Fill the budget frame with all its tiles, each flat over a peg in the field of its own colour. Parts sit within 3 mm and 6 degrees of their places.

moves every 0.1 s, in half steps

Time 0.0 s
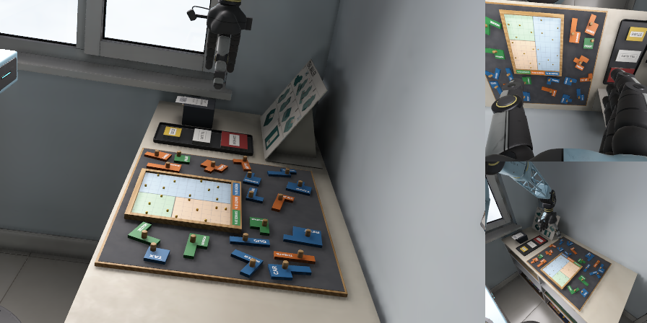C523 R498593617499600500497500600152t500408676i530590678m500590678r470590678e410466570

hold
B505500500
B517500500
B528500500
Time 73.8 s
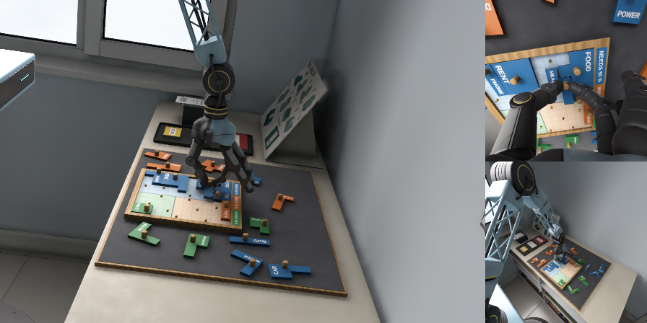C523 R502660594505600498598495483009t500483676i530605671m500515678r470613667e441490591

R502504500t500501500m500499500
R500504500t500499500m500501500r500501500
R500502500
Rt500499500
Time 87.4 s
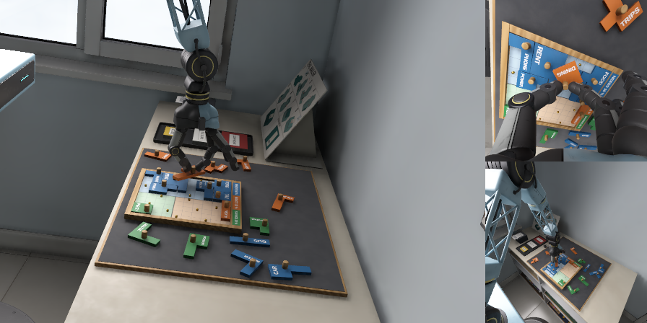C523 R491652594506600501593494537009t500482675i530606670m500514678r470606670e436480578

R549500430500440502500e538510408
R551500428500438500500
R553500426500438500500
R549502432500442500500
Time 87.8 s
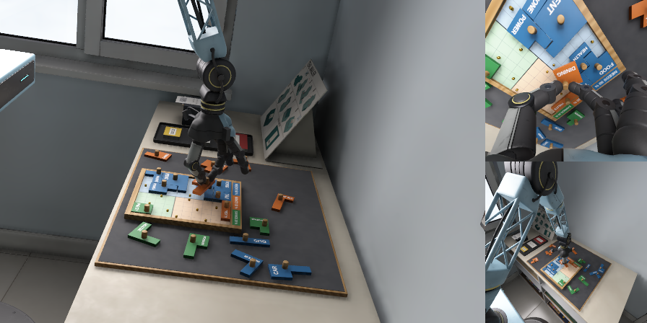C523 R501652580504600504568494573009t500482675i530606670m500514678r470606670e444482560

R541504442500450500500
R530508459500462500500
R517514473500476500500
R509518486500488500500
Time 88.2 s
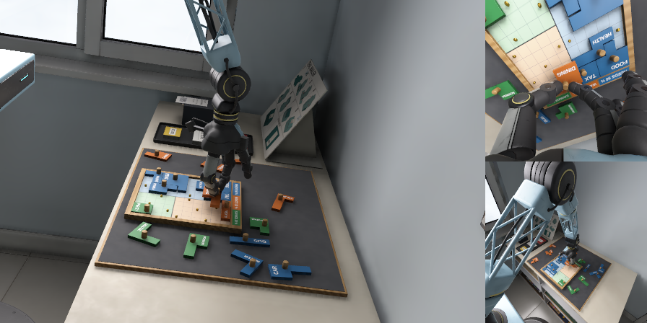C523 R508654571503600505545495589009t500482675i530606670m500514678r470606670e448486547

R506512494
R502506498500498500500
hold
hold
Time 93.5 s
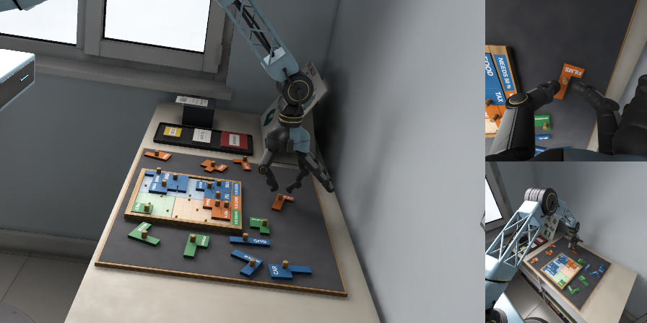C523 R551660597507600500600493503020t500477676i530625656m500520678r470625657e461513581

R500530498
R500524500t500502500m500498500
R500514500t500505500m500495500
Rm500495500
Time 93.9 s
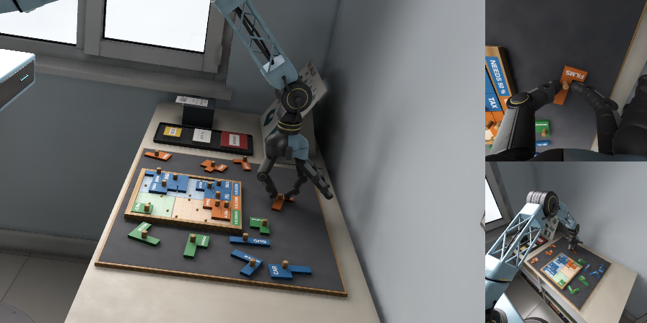C523 R551664597507600500600493503014t500480676i530625656m500518678r470625657e463516582

R500502500t500505500m500494500
Rt500505500m500494500
Rt500501500i500499501m500498499
Rt500503498i500496504m500494497r500496503
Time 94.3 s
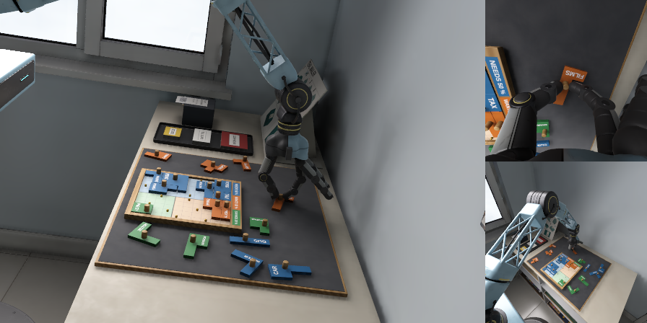C523 R551664597507600500600493503010t500482676i530625657m500515679r470625657e463517582

R500496498i500493506r500493506
R500490498t500505498i500493506m500493497r500493506
R500476500i500493506m500493498r500492506
R498464498i500493506r500492506
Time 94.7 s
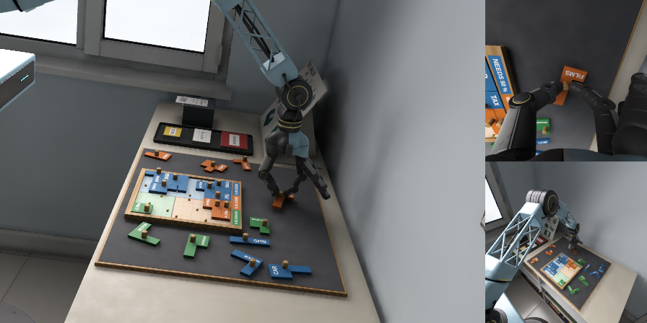C523 R551661597507600500600493503009t500483675i530617664m500514678r470615665e462515582

R492452494500492500500t500504499i500495504r500493505
R483452485500482500500i500498501r500493505
R469464469500466500500
R454480456500450502500
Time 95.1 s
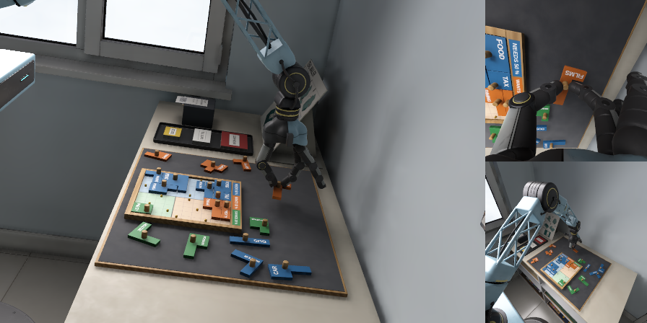C523 R547653593507600501598493519009t500482676i530613666m500514678r470608670e459507577

R439492443500436502500i500496502
R431496433500426502500i500494504
R425500429498420500500
R425500429498418500500i500495503
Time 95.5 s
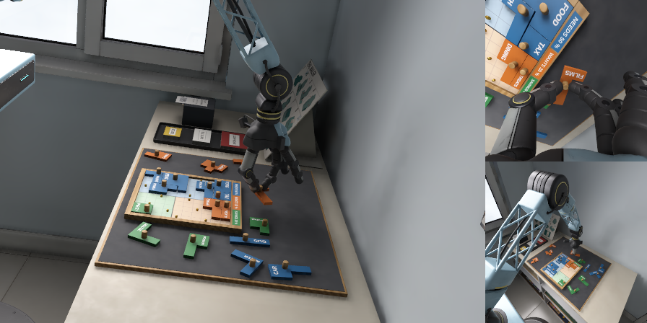C523 R533653580506600503575493566009t500482676i530608670m500514678r470607670e456497561

R425500431500418502500
R425500429500418502500
R425500427500420502500
R425500431500420502500
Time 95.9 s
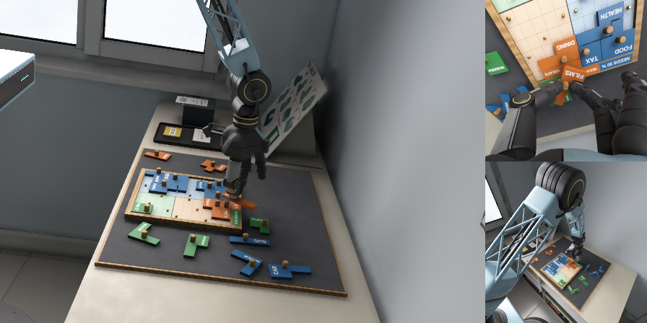C523 R518652566503600506527493596009t500482676i530605671m500514678r470607670e451490542

R431500435498426502500
R437500441498432502500
R450502452500446502500
R462506464500458502500
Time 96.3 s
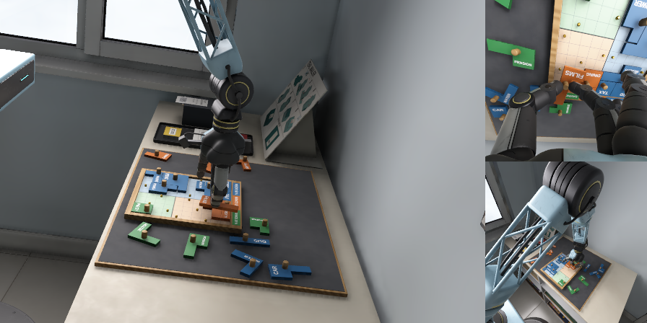C523 R506653555500600506483494598009t500482676i530605671m500514678r470607670e447487527

R477514475500472502500
R485520487500484502500
R492516494500494502500
R498508496
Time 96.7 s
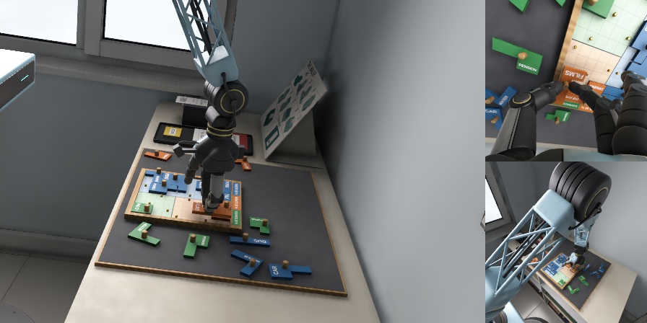C523 R503656552498600506472493596009t500482676i530605671m500514678r470607670e447489522

hold
hold
R500500500
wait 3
R500500500500498500500
hold
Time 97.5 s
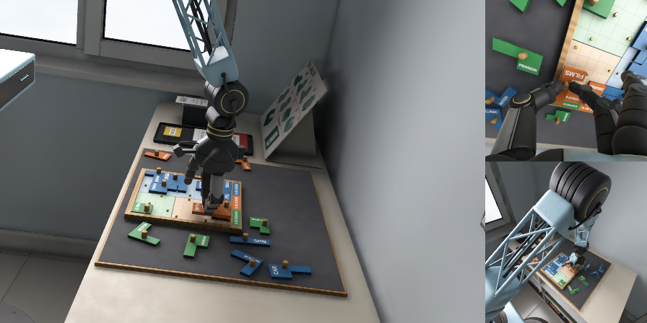C523 R503656552498600506472493596009t500482676i530605671m500514678r470607670e447489522

hold
R500506500500502498500
R500514502502504498500
R500518502
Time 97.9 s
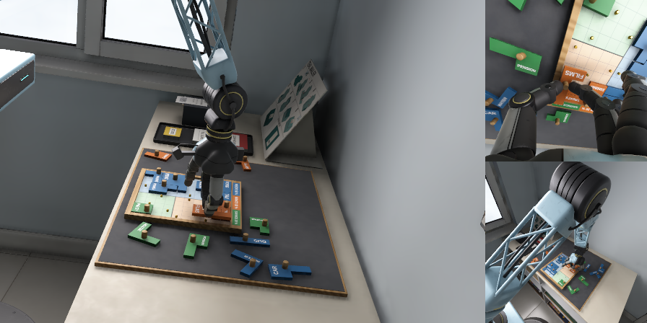C523 R503658552499600507473493596009t500482676i530605671m500514678r470607670e448490522

R500516500
R500512500
R500508500
R500506498
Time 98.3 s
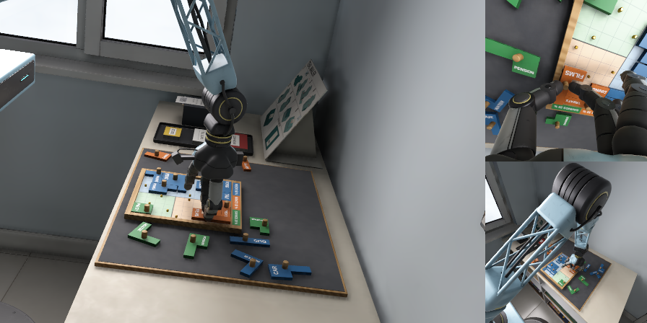C523 R503660552499600507473493596009t500482676i530605671m500514678r470607670e449492522

R500506498t500503499m500495498
R500506498t500501500m500498500
R500504500t500499500m500501500
hold
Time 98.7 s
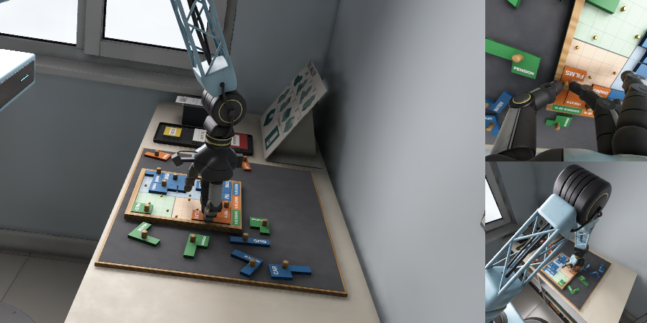C523 R503661552499600507473493596011t500481676i530605671m500516679r470607670e450492522

Rt500499500
Rt500499500m500501500
Rt500497500m500503500
Rt500496500m500504500
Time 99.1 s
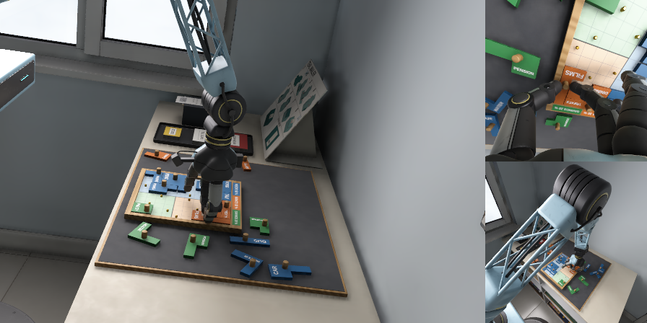C523 R503661552499600507473493596015t500479676i530605671m500517679r470607670e450492522

Ri500506496m500504500r500506496
Rt500499500i500513492r500511492
R500498500i500514490r500513490
R500490500i500512491r500511491
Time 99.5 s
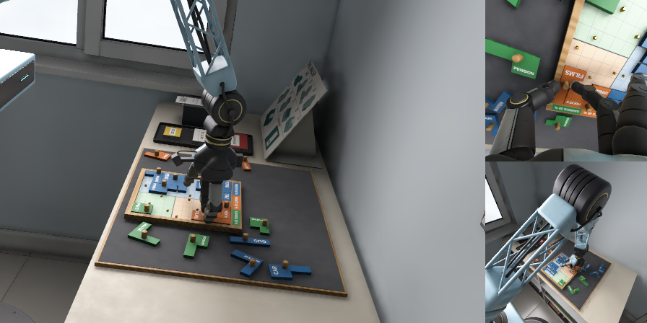C523 R503661552499600507473493596020t500477676i530618663m500520679r470618662e450492522

R500480500r500507494
R500472500r500504496
R502468498i500504496m500500499
R512474489500502500500r500502499
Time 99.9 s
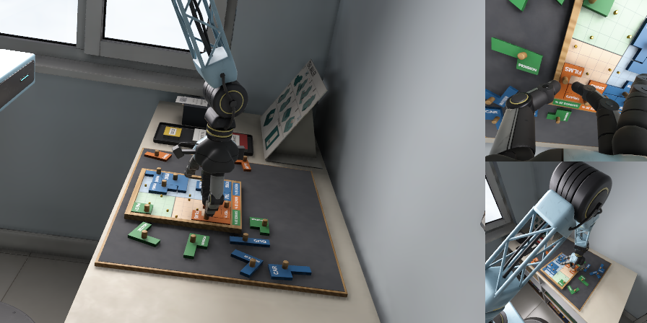C523 R503655552499600507473493596019t500478676i530622660m500520678r470624657e447489522

R523482479500504500500i500503497
R546492460500508502500i500505496
R566498445500510502500
R587500426500512500500i500503497
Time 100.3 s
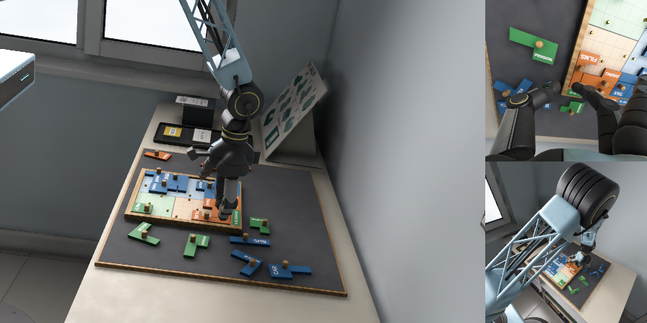C523 R514654543498600507479493597020t500478676i530625657m500520678r470625657e448491517

R598500417500514500500e522544463
R604500411500516500500
R604500413500516500500
R596500417500514498500
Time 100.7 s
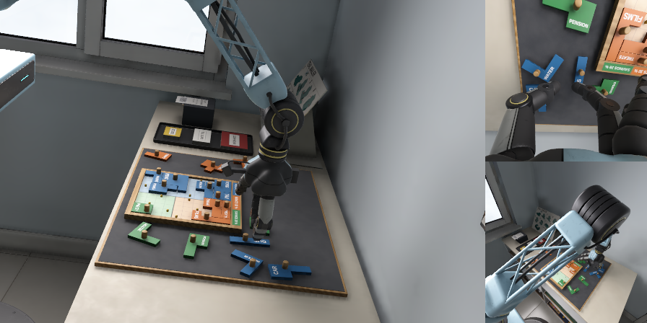C523 R534654526498600508489492599020t500478676i530625657m500520678r470625657e453502509

R587502426498512498500
R569512443498510498500
R552520458498508498500
R533522472500506498500
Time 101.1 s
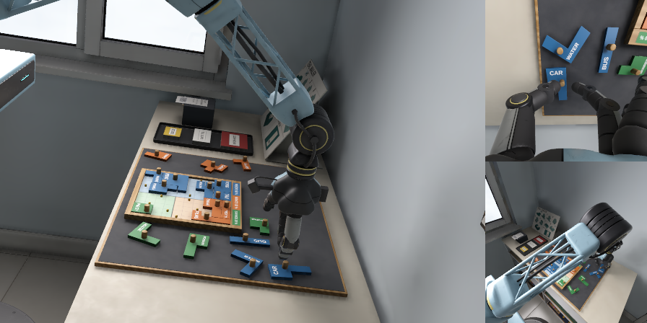C523 R548656515499600507496493600020t500478676i530625657m500520678r470625657e458513505

R519516485
R508510494
R504504498
hold
hold
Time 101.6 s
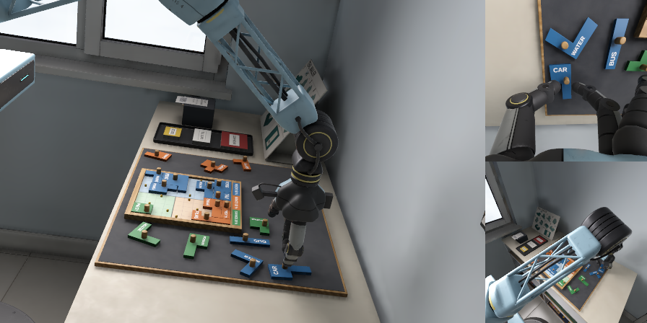C523 R549658513500600507497493600020t500478676i530625657m500520678r470625657e459517504

hold
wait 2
R500512502
R500524506
R500530506
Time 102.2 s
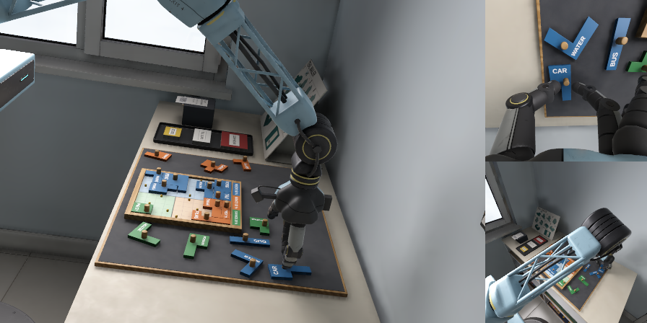C523 R549661514499600507497493600020t500478676i530625656m500520678r470625657e460518504

R502522502t500502500m500499500
R500514500t500506500m500496500
hold
R498504500t500506500m500496500
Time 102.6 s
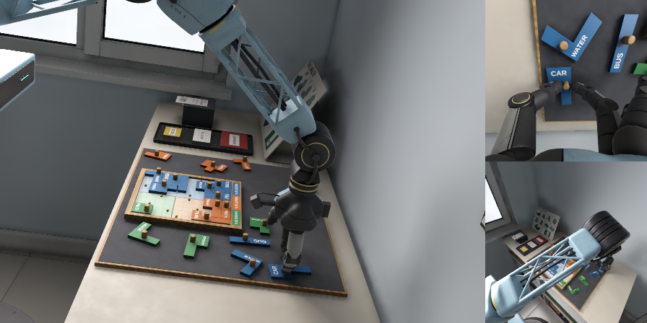C523 R550664514500600507497493600013t500481676i530625656m500518678r470625657e461520504

Rt500505500m500496500
Rt500501500m500499500
Rt500503498i500498502m500496498r500499501
R500498502t500504498i500493506m500494497r500495504
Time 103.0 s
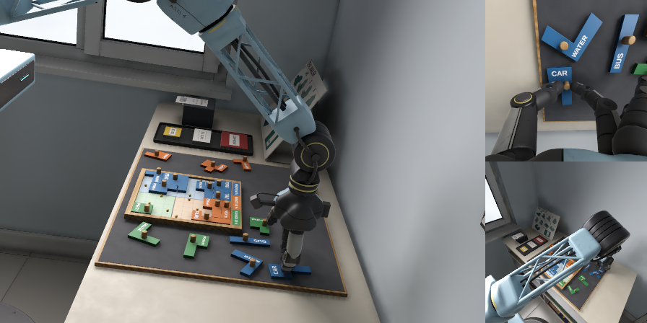C523 R550664514500600507497493600009t500484676i530624657m500516678r470624657e461520504

R500490502i500493506m500493498r500493506
R500476500i500492506r500493506
R498462500500502500500i500492506r500492506
R494454506500510500500i500492506m500494498
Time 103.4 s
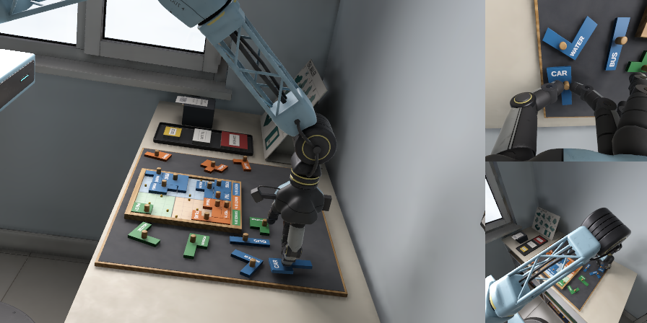C523 R549659514500600507498493600009t500484676i530614665m500516678r470615665e460517504

R489452515500520500500i500492505
R477464527500536500500i500494504r500495503
R466476540500554502500
R454488554500570502500i500497502r500495503
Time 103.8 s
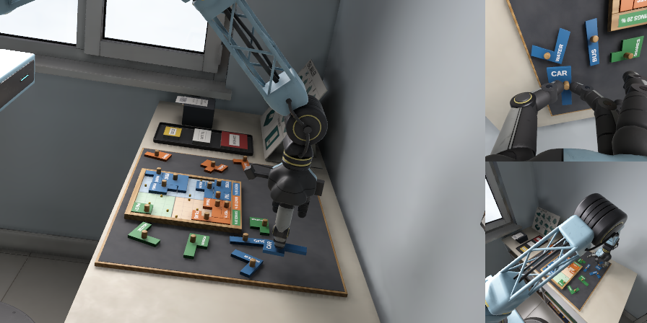C523 R544652520501600507527493596009t500484676i530607670m500516678r470609669e457508510

R447496563500582502500r500496503
R443500565500586500500
R443500565500588500500
R443498567502588502500
